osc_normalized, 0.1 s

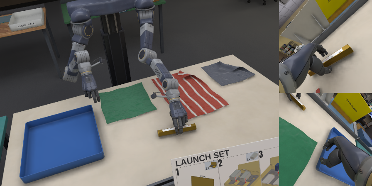R 480 -248 127, 0 0 -100, 100 0 0, 34, tips 15 23 124, 24 71 125, 6 72 125, -10 40 66, -21 39 59. L 788 102 26, 34 -5 -94, -93 15 -34, 49, tips 15 -15 124, 24 -79 125, 6 -79 125, -10 -40 66, -22 -39 59. Base. Camera 1556 -257 916, -77 19 -60, 31 95 -10

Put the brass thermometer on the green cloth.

[0.000, 0.000, 0.000, 0.000, 0.000, 0.000, 0.29, 0.000, 0.000, 0.000, 0.000, 0.000, 0.000, 0.000, 0.000, 0.000, 0.000, 0.000, 0.000, 0.000, 0.000, 0.000, -0.003, -0.002, -0.004, 0.000, 0.000, 0.000, 0.08, 0.001, -0.033, -0.001, 0.000, 0.032, 0.000, 0.000, 0.032, 0.000, 0.000, 0.000, 0.000, 0.000, 0.000, 0.000, 0.000, 0.000, 0.000]
